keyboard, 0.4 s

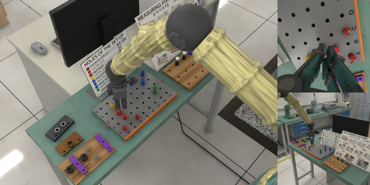R -109 1123 804, 0 100 0, 19 0 -98, 6. Camera 1212, -2 79 61, 100 3 0

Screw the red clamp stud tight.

> s8 e37 x6
